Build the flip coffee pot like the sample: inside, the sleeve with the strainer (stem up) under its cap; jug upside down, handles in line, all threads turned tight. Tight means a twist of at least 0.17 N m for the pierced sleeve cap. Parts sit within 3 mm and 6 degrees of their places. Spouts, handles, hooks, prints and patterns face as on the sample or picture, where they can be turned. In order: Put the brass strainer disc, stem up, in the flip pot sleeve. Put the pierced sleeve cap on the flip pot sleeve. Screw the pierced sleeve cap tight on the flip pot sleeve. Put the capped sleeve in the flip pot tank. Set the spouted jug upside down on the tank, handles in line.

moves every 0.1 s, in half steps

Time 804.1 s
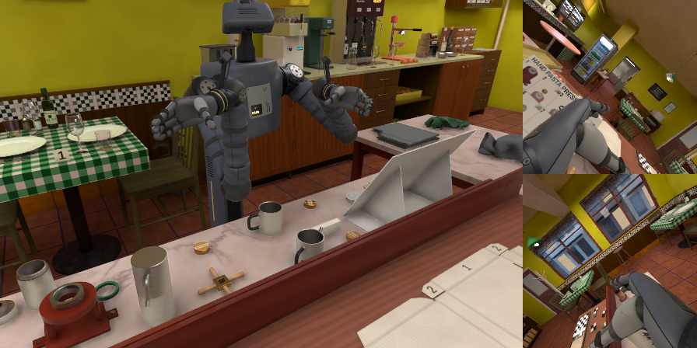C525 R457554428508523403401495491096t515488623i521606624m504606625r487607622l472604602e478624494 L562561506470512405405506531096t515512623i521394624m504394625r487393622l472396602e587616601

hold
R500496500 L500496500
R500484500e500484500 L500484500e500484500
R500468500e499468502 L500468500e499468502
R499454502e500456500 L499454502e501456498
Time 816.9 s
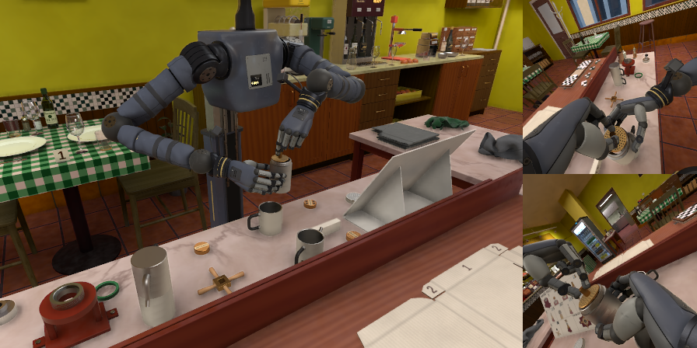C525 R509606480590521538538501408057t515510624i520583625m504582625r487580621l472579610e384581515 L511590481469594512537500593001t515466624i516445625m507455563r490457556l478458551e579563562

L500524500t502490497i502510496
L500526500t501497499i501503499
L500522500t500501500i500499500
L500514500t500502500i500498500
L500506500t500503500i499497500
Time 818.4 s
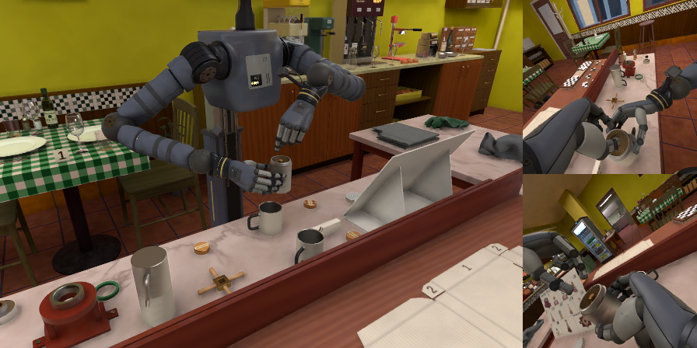C525 R509606480590521538538501408057t515510624i520583625m504582625r487579621l472579610e384581515 L511585481469594512537500593008t515470625i516437626m507457573r490460565l479461558e579561562

Ll500500501
Lt499504500i500493501m499500505r500500501
Lt499517502i501480502m499496521
Lt500531501i504469501m498476542
Lt500535498i507467498m499447544l500500501
Rt500516499 Lt501525496i506478496m501447526
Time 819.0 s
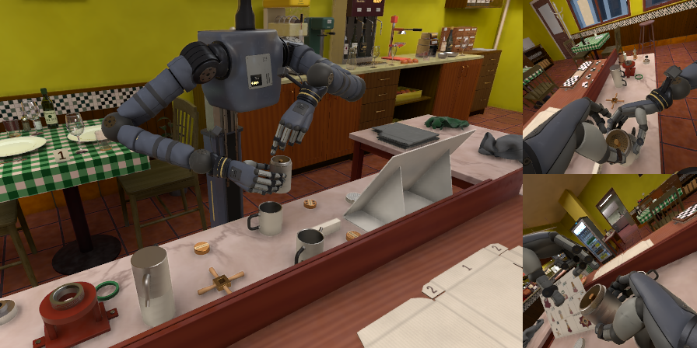C525 R509606480590521538538501408057t515510624i520583625m504582625r487579621l472579610e384581515 L511585481469594512537500593066t515499626i520405627m504433618r490460566l479461559e579561562

Li504489497m502462507
Lm501483500
Li501499500
hold
hold
hold
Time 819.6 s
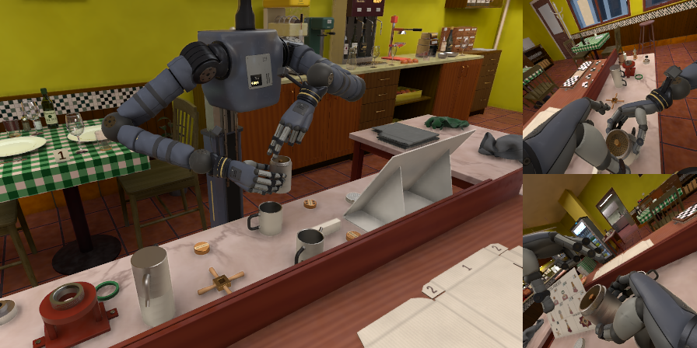C525 R509606480590521538538501408057t514510624i520583625m504582625r487579621l472579610e384581515 L511585481469594512537500593096t515512623i524394624m506394625r490460566l479461560e579561562

B500500499
B502500493
B506500480
R498500499 L500500500 B511500465
B516499452
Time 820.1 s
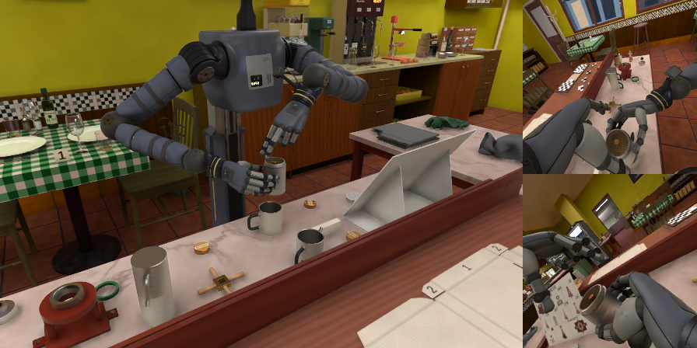C525 R502606476593521531532500405057t514510624i520583625m504582625r487579621l472579610e382581519 L505585477470594514543500590096t515512623i524394624m506394625r490460566l479461560e579561554

L497502496 B519499441
B521499433
R498500499 L497500501 B523499429
B524498426
B523498426
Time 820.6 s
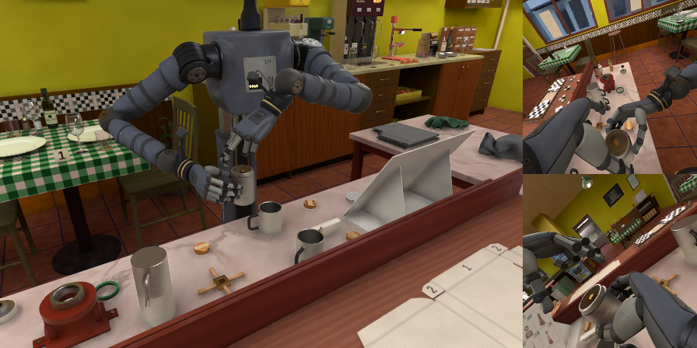C525 R478606463597521506506501400057t514510624i520583625m504582625r487579621l472579610e373581535 L481585463475594522565500576096t515512623i524394624m506394625r490460566l479461560e573561521

B522498431
B520499440
R501498503 B517499448
L504498502 B513499459
B509499471
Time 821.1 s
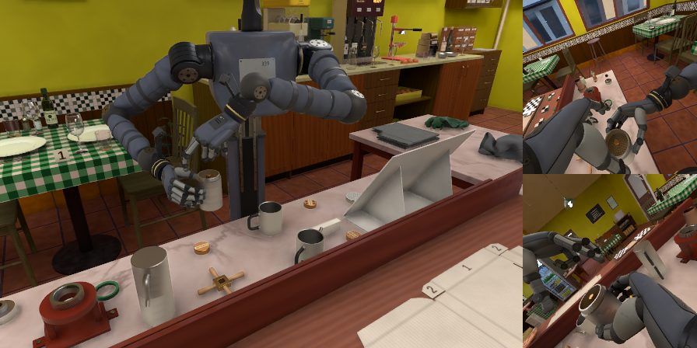C525 R458606458597521487486501401057t514510624i520583625m504582625r487579621l472579610e370581551 L461585457480594526579500561096t515512623i524394624m506394625r490460566l479461560e561561494

B504500487
R504498502 L504498502
Rt502516498i501491499m499495499r500499501
hold
hold
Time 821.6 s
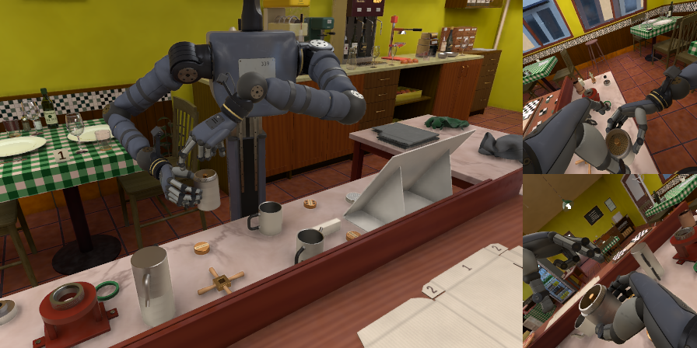C525 R457606458597521485485501401057t515510624i521583625m503582625r487579622l472579610e369581553 L460585458480594526580500560096t515512623i524394624m506394625r490460566l479461560e560561491

hold
hold
Rr500498500
hold
hold
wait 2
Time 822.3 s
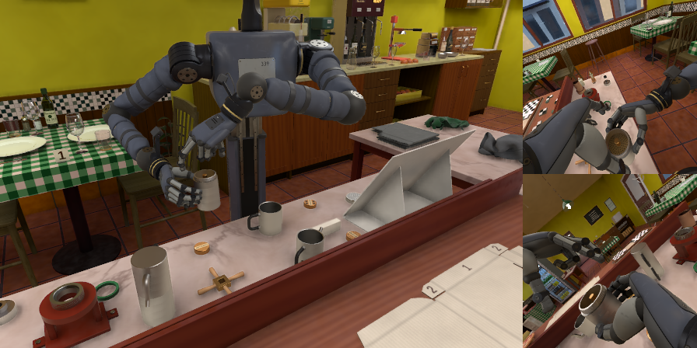C525 R457606458597521485485501401057t515510624i521583625m503582625r487579622l472579610e369581553 L460585457480594527580500560096t515512623i524394624m506394625r490460566l479461560e560561491

hold
hold
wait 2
R527510497500498500500 L525508514498502499500t500490501i500505501m500505500
R555524491500496500500 L551516528496504498500i500512501m500512500
R577534488500494500500 L576528540495506497500t499491501i500506501m500512500
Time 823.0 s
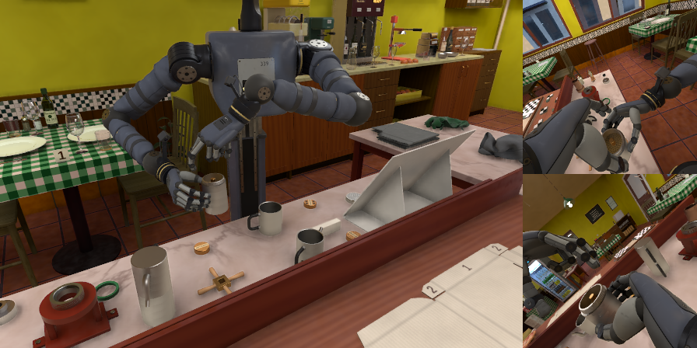C525 R465610457597521487487501401057t515510624i521583625m503582625r487579622l472579610e371584548 L467587461482595525581500559085t515503624i524403626m506402625r490460566l479461560e565563493

R590540486500492500500 L589536546495508497500i500504500m500505500
R593546485500492500500 L591540550495508497500t500496501i500501500
R590550486500494500500 L588540551495508497500t500492501i500504500m500501500r500500499l500500499
R587552486500494500500 L588542551493510496500t500499500i500499500m501500500r499500500l501500500
R586554488499492502500 L590542552493510496500t500496500i500501500m500503500r500500499l500500499e586508563
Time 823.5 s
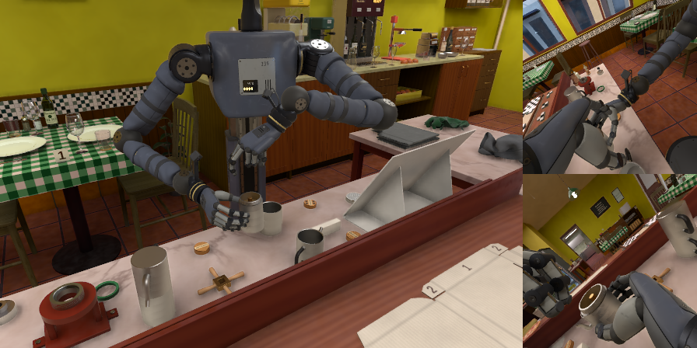C525 R487621454598520493493501400057t515510624i521583625m503582625r487579622l472579610e383598533 L489597473485597520585502553076t515496625i524405626m506405625r490460566l479461559e588570506

R575562489499492502500 L593540551495508497500t500504500m500501500r500500501l500500501e582506570
R560566490500494500500 L591540550496508495500t500503500e577506576
R532558495 L588540551496508495500e572502581
R509546500 L588540551495508497500e569492586
R499530502 L588542551493508496500
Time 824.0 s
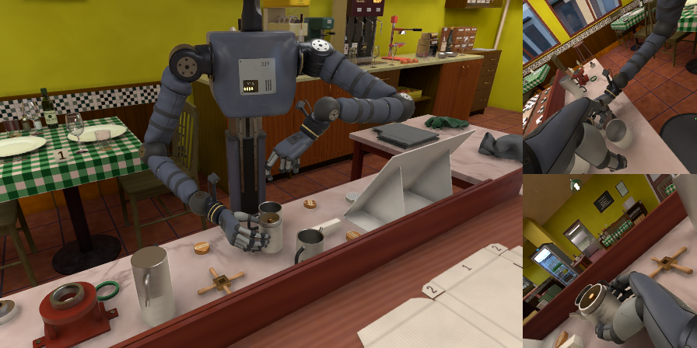C525 R500637452598520498498500400057t515510624i521583625m503582625r487579622l472579610e402611535 L514608487490598516588502547078t515499625i524406626m506407625r490460566l478461560e610571528

R499514502t500516499i499490500m501495500r501498499 L590542552493510496500l500500499
R498504499 L591540550495510497500
L589540549495508497500
L589540549494508494500
L589542549494508494500
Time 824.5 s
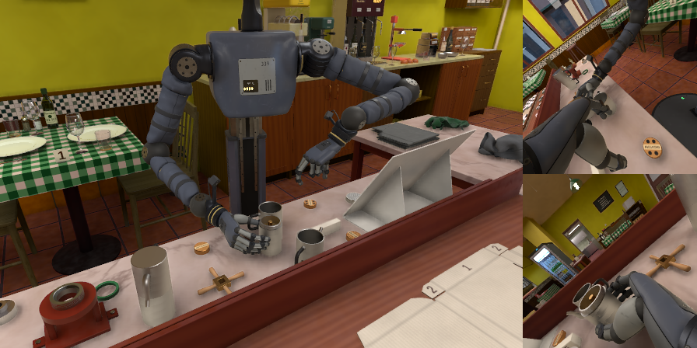C525 R500639452598521497497500400057t514510624i520582626m504582626r488579621l472579610e404612537 L538620500494599510592502539078t515499625i524406626m506407625r490460566l478461559e623564555

L589540549495508497500
L591540550495508497500
L591542550493508496500
L591542550493508496500
L589540549493510496500
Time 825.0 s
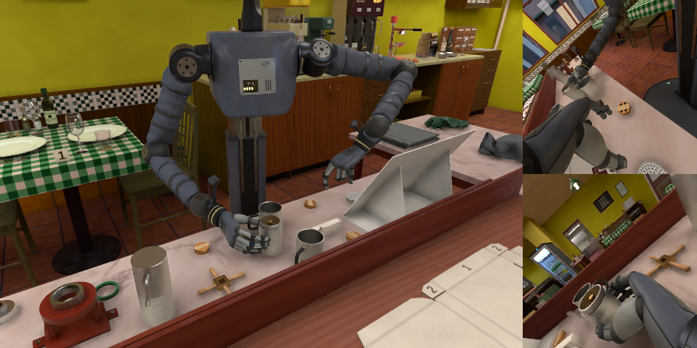C525 R500639452598521497497500400057t514510624i520582626m504582626r488579621l472579610e404612537 L566632515498600504595501532078t515499625i524406626m506407625r490460566l478461559e628550576

L586540547493510496500
L574534541496508495500
Rt502516498i500491499m500495498r500499500 L558526532497504496500
L537516520496504498500
L518508512
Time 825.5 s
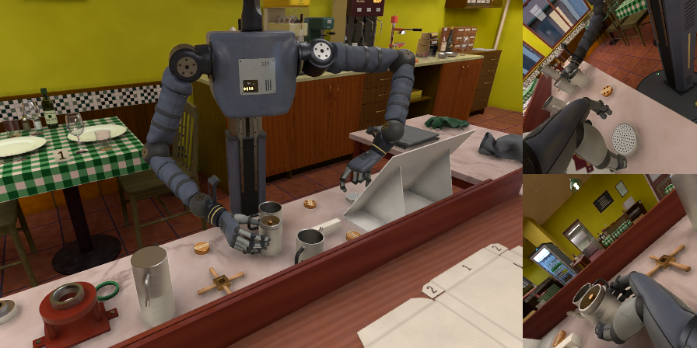C525 R500639452598521497497500400057t515510624i521582625m504582625r488579621l472579610e404612537 L581639523500600500596500527078t515499625i524406626m506407625r490460566l478461559e628542584

L507504504
hold
hold
hold
hold
Rt501523497i500487499m501494499r500498500 L496524500
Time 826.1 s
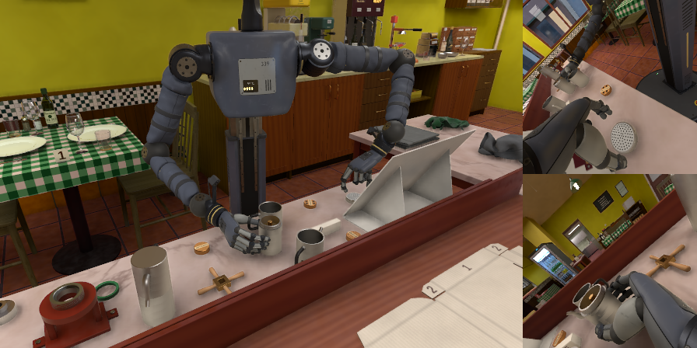C525 R500639452598521497497500400057t515510624i521582625m504582625r488579621l472579610e404612537 L582640523500600500596500527078t515499625i524406626m506407625r490460566l478461559e628542584

Rt502527496i500485499m501493499 L493548501
Rt502528495i500484498m500492499l500499500 L495550502
Rt502528495r500497500 L500536500t500498500i500503500m500504500
Rm500491498 L500520500t500491500i500511500m500512500
Li500511500m500512500
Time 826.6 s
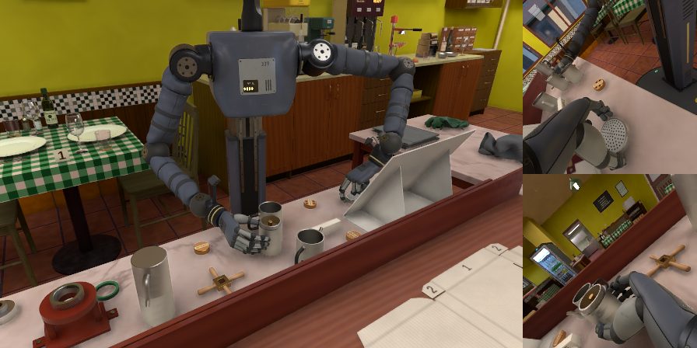C525 R500639452598521497497500400056t515511624i521582626m504582625r488579622l472578610e404612537 L581649523500600500596500527070t515496625i524411626m506412626r490460566l478461559e628549581

Lt500491500i500510500m500512500
L500500500t500501500i500511500m500505500
Lt500498500i500501500m500502500r500500499
Lt501486499i499503499m500505498r500500497l501499498
Lt502474498i499506499m500508498
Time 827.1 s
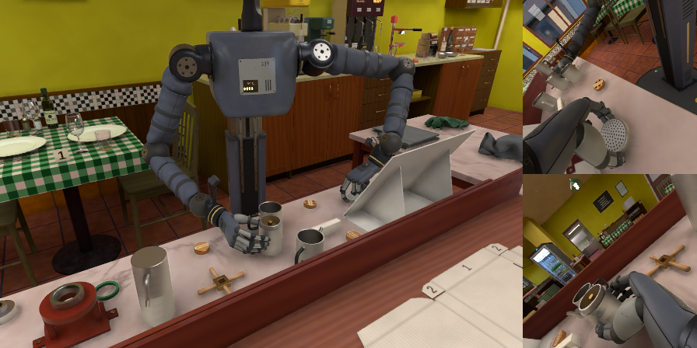C525 R500639452598521497497500400056t515511624i521582626m504582625r488579622l472578610e404612537 L581650523500600500596500527059t515493625i524419626m506419626r490460565l478461559e628549581

Lt501473497i499510499m500511497r500500497l501499497
L498494499t501473496i499514498m500515497r500500497
L492472493500496500500r500500497l500500498
L484450484500490500500r500500497l500500498
L461448463500478500500r500500497l500500498
